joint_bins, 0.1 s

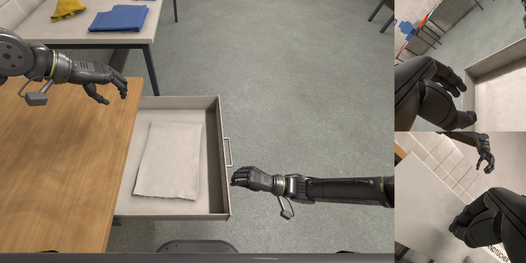R joints 52 56 -118 94 34 51 10, 341 -121 725, 18 74 -64, 16 62 77, 0, tips 12 43 101, 18 44 105, 3 42 104, -10 42 102, -23 44 92. L joints 71 73 -65 118 102 -55 -25, 466 210 991, 13 -9 -99, -43 89 -14, 30, tips 12 -18 105, 17 -60 105, 3 -61 106, -10 -61 102, -23 -62 92. Torso joints 675. Base. Head 0 55. Camera 125 0 1334, 57 0 -82, 0 -100 0

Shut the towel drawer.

128 128 128 128 128 127 128 0 128 128 128 128 128 128 128 128 129 128 128 128 128 128 128 128 128 128 128 128 128 128 93 128 128 128 128 128 128 128 128 128 128 128 128 128 128 128 128 128 128 128 128 128
